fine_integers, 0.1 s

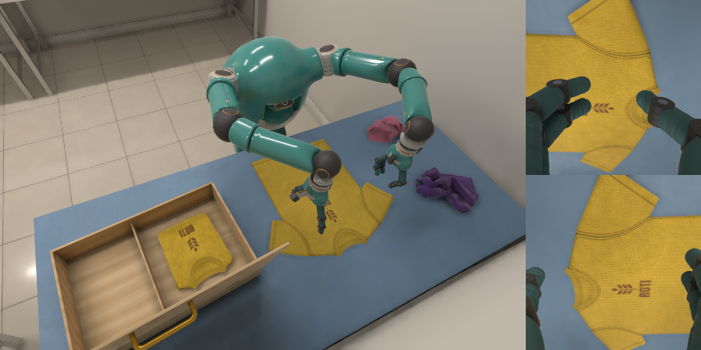R 625 -155 201, 0 -2 -100, -100 -2 0, 126, tips 0 -75 146, 12 74 147, -12 74 147. L 625 148 209, 1 -1 -100, 100 -1 1, 42, tips 0 30 145, 12 -29 146, -12 -29 146. Base. Camera 958 -515 1030, -50 28 -82, 42 91 5
62528,-15453,20096,22340,-21955,201,12610,0,-7492,14557,1152,7367,14673,-1151,7367,14673,62519,14779,20907,22208,22081,-22,4215,0,3035,14499,1151,-2890,14636,-1151,-2889,14636,0,0,0

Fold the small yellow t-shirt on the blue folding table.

62822,-15396,19496,22340,-21950,198,12610,0,-7392,14557,1151,7267,14673,-1152,7267,14673,62813,14836,20207,22207,22083,-27,4324,0,3066,14505,1152,-2947,14642,-1151,-2947,14642,18,23,1
